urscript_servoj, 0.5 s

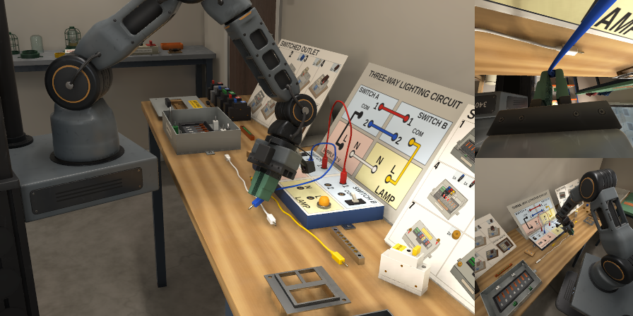R joints 36 43 104 -26 59 -27, 324 -282 59, -53 -8 -85, 15 -99 -1, 11. Torso joints 564. Base. Camera -266 -1045 492, 54 77 -35, 82 -57 1
servoj([0.6354, 0.7542, 1.8191, -0.4494, 1.0374, -0.4691])
rq_move(226)
set_torso([0.564])
set_base([0.000, 0.000, 0.0000])

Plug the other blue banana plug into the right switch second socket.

servoj([0.7200, 0.5978, 1.8833, -0.0050, 0.6823, -0.9201])
rq_move(255)
set_base([0.000, 0.000, 0.0002])
